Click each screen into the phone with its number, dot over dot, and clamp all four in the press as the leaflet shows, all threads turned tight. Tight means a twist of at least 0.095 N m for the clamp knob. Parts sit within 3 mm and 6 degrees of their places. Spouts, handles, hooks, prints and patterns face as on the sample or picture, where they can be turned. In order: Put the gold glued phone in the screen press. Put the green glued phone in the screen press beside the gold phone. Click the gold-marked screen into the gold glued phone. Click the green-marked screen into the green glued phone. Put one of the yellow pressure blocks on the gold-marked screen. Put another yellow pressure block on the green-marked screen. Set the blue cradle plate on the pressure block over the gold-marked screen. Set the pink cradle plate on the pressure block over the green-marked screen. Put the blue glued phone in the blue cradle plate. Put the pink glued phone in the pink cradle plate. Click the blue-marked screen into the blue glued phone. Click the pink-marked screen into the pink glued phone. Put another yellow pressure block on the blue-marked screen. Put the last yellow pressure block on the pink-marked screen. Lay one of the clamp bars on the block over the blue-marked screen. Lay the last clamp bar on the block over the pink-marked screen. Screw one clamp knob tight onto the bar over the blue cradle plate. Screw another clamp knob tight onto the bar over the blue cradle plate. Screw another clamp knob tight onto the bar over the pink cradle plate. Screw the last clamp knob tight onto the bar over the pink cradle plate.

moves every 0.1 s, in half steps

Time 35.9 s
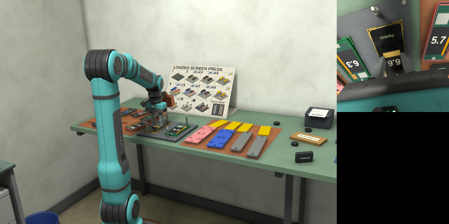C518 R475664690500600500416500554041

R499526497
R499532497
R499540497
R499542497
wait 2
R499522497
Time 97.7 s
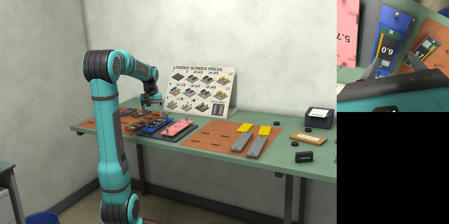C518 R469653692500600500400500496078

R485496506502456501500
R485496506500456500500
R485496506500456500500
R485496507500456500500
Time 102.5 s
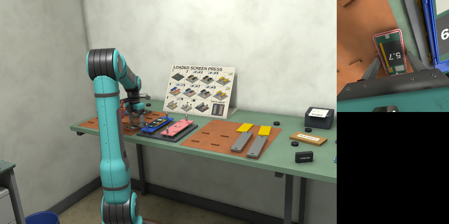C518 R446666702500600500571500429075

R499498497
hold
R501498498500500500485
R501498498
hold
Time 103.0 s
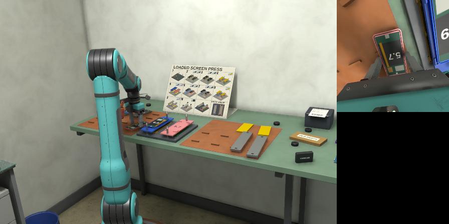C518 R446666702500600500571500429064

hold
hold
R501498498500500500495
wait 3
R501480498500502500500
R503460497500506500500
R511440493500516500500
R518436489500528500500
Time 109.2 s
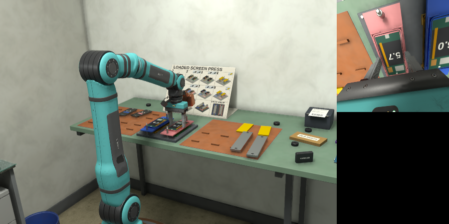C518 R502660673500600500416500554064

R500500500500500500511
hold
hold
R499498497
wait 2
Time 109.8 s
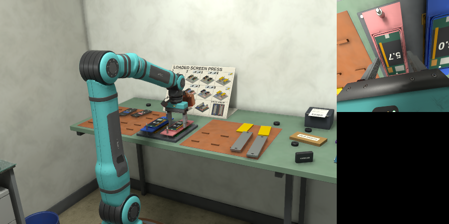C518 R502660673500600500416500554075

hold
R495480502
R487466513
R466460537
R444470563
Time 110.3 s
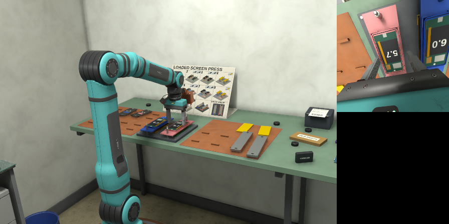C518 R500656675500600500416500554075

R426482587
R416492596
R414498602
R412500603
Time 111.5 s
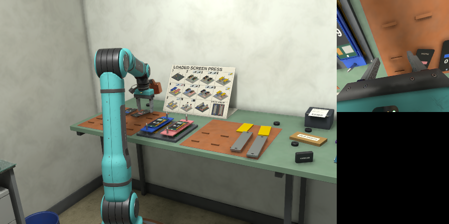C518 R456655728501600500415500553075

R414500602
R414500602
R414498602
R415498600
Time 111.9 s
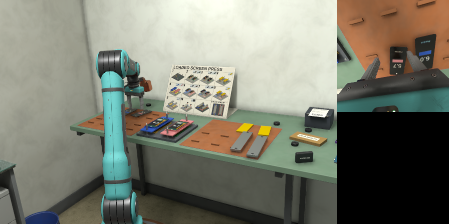C518 R441655746500600500415500553075

R418498597
R425500590
R440502570
R458504547
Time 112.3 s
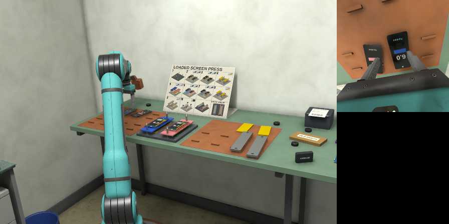C518 R427655762500600500415500553075

R479502524
hold
hold
hold
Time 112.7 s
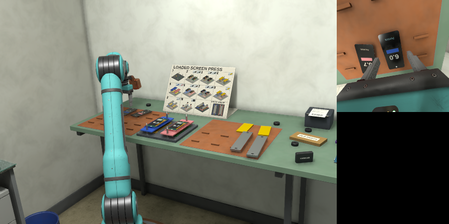C518 R424656766500600500415500553075

hold
hold
R503498497
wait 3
R504514501
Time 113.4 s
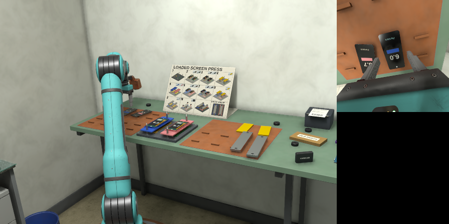C518 R424656766500600500415500553075

R506530506
R508544509
R506542506
R504538501
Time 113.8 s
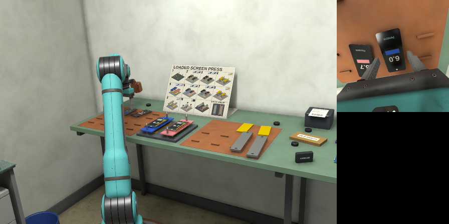C518 R425663767500600500415500553075

R503530499
R501520498
hold
hold
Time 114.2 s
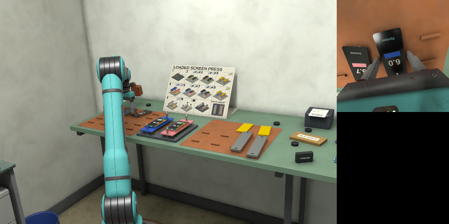C518 R425667767500600500415500553075

hold
R503496499500500500485
hold
hold
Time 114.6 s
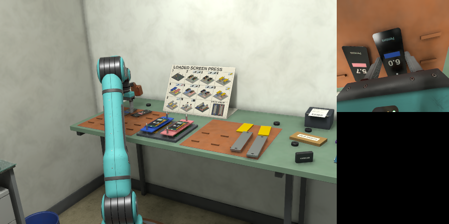C518 R425667767500600500415500553063

hold
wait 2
R505480491
R512464479
R530450451
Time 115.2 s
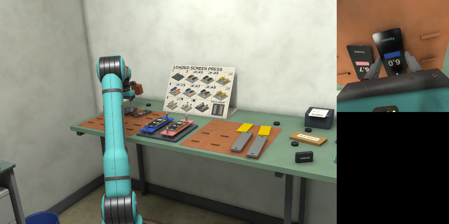C518 R427664766500600500415500553063

R547448423
R563456401
R572462389
R573470386
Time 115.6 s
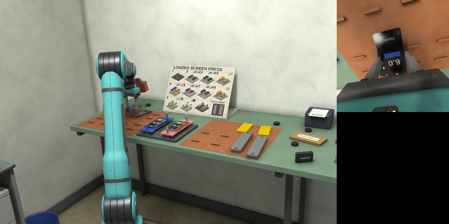C518 R437657749500600501415500553063

R574470384
R574470384
R576470384
R574470384
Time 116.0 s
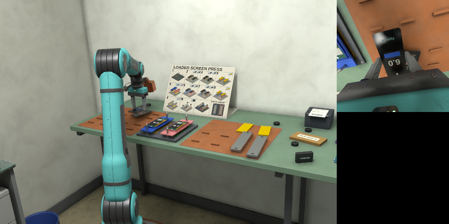C518 R450652729500600501415499553063

R574472384
R574470384
R573472386
R573474386
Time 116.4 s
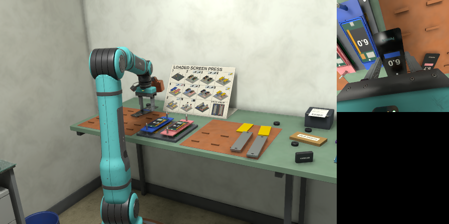C518 R463647709500600501415499553063

R571482385
R565508396
R553536413498502499500
R535554447
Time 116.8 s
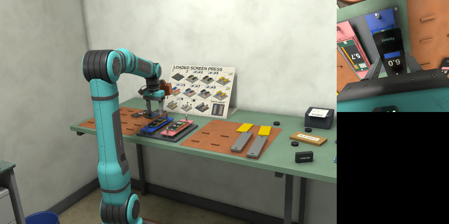C518 R474650691500600500415499553063

R517552474
R505534491
hold
hold
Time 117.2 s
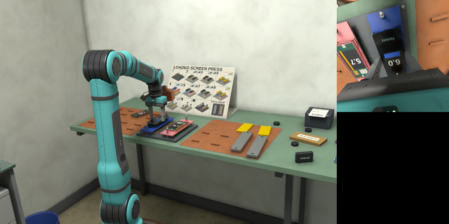C518 R476656690500600500416500554063

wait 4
R498498499
R496498499
hold
hold
hold
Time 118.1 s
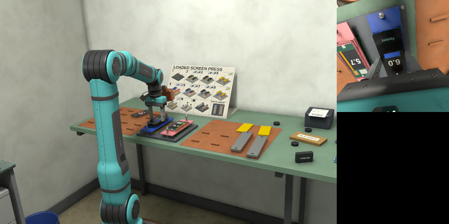C518 R475656690500600500416500554063

R500506500
R500512500
R500518500
R499514497
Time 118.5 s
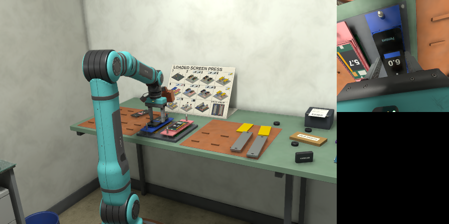C518 R475658690500600500416500554063

R499508497
hold
hold
R499500497500498500510
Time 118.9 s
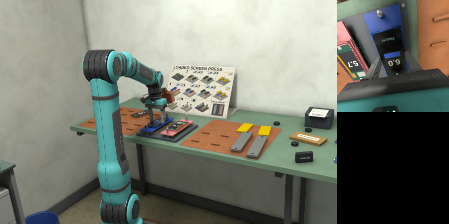C518 R475659690500600500416500554063

R499500497500498500508
hold
hold
R500496500
R500488500
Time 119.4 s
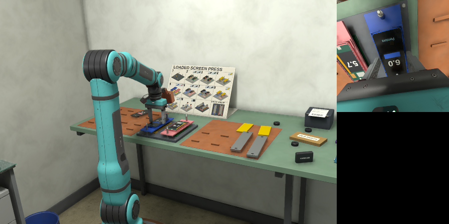C518 R475659690500600500415500553071

R501480498500500500464
R499482497
hold
hold
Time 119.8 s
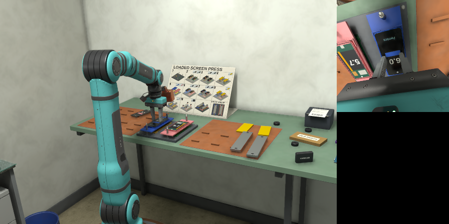C518 R475657690500600500415500553035

hold
R501504498
R501510498
R500518500
R500520500
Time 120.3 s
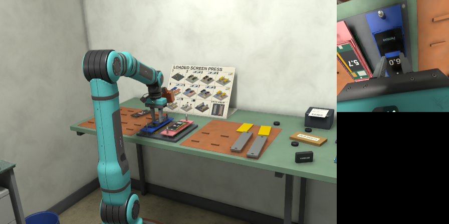C518 R475659690500600500415500553035

R499522497
R498528499
R498534499
R498540499
hold
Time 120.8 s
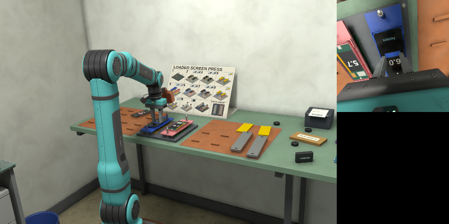C518 R475659690500600501415500553035

R499540497
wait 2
R499520497
R498502499
R496484505500502500500
R491470514
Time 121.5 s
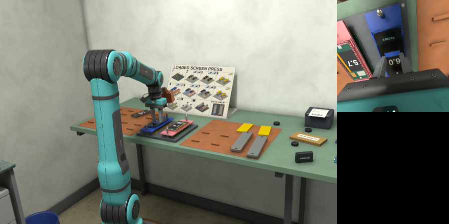C518 R475658691500600500415500553035

R479460542500506500500
R467460571500508500510
R456474599500512500500
R451486612500512500518
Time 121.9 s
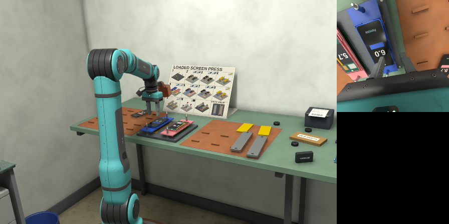C518 R469652703500600500418500558054

R448494615500514500500
R447500617502514501509
R447504617502514501500
R447506617502512501509
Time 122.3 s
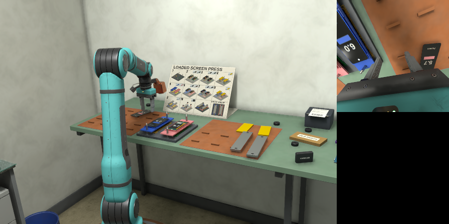C518 R460653724500600500424500564072

R447506617500512500500
R447508617502514501500
R451508612502514501500
R454508603502512501500
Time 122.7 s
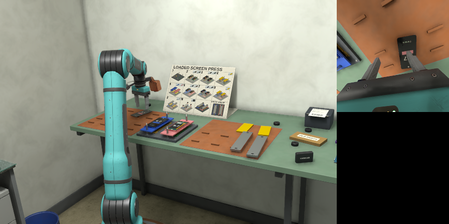C518 R451654745500600500429500570072

R464508581500508500500
R474506557502506501500
R486504529
hold
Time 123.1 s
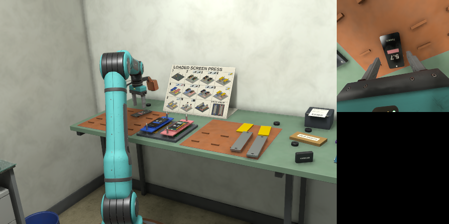C518 R447656755500600500432500573072

hold
R503496499500500500500
hold
hold
hold
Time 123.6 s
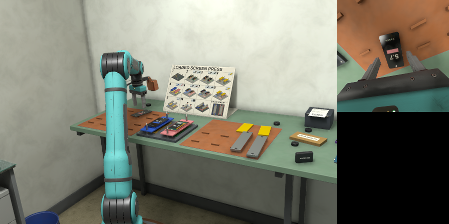C518 R447656755500600500432500573072

hold
hold
R501496496
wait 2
R506514502
R509532505
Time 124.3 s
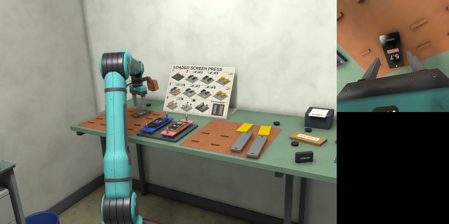C518 R447657755500600500432500573072

R509544505
R507544504
R504538501
R503534499
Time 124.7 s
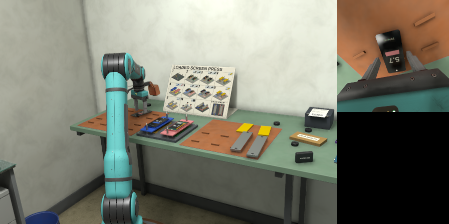C518 R448665756500600500432500573072

R501520498
R501508498
hold
hold
hold
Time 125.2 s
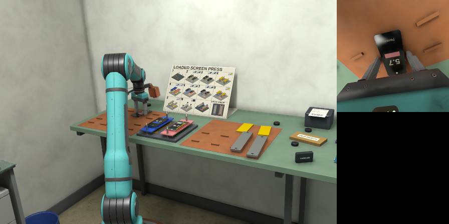C518 R448667756500600500432500573072

R501496498500500500485
hold
hold
R501498498
hold
R501498498500500500496
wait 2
R501480496
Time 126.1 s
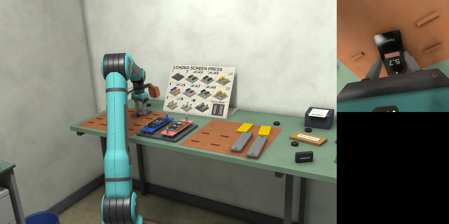C518 R448667756500600500432500573060

R505460491
R518434472500498500500
R533422448500496500500
R550426422500494500500
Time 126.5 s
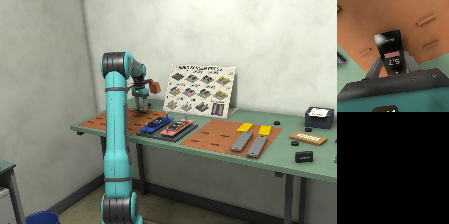C518 R451658752500600500431500572060

R561440402500492500500
R569458392500490500500
R570470389500490500500
R572476387500490500500
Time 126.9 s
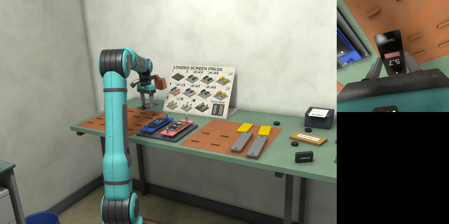C518 R462650735500600500427500568060

R573482386500490500500
R573484386500490500500
R571484385498490499500
R571484385498490499500
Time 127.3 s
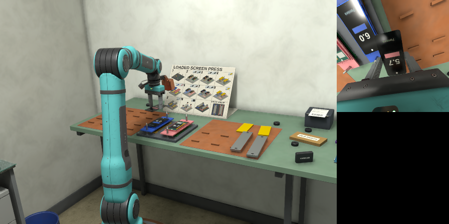C518 R475647715499600501423499564060

R571484385498490499500
R573486386501490498500
R572488387501490498500
R572496387499490497500
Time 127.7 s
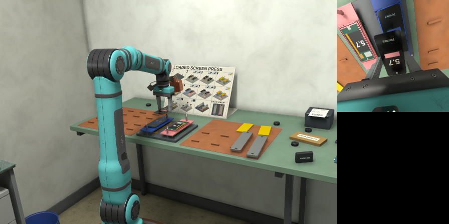C518 R488645695500600501419499559060

R570506389498490499500
R564526395498492499500
R554540411500494500500
R537550441
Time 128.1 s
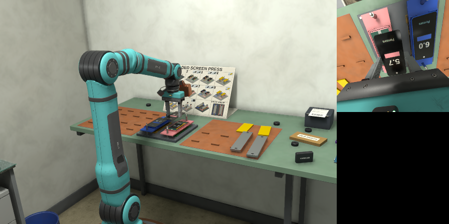C518 R499649677499600500416499555060

R519546469499496497500
R506532489499498497500
hold
hold
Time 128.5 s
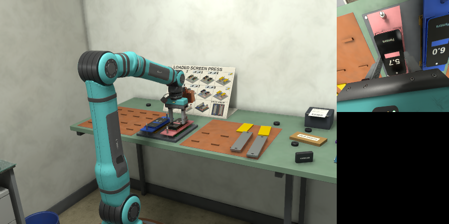C518 R502656673500600500415500553060

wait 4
R498498499
hold
hold
R498506499
R498512499
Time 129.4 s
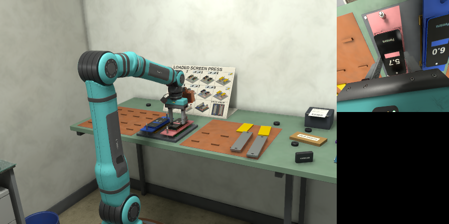C518 R502656673500600500416500554060

R498518499
R498514499
R499508497
R499502497
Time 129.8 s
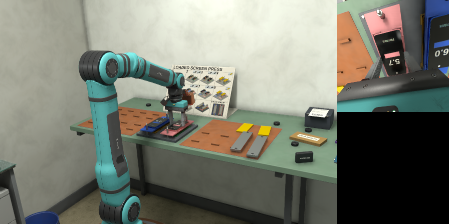C518 R502659673500600500416500554060

hold
hold
hold
R499498497500500500510
R499498497500500500508
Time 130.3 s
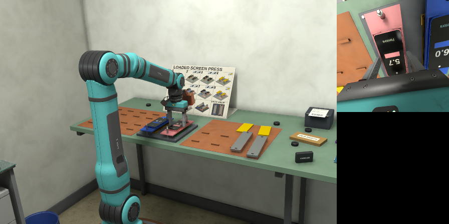C518 R502659673500600500416500554070

hold
R498498499
R498494499
R498486499
R499482497500500500464
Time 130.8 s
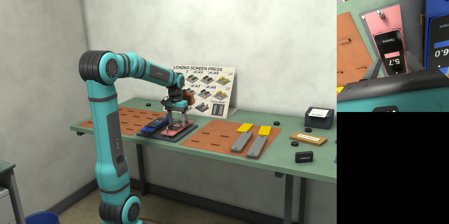C518 R502658673500600500416500554068

hold
hold
R500496500
R500500500
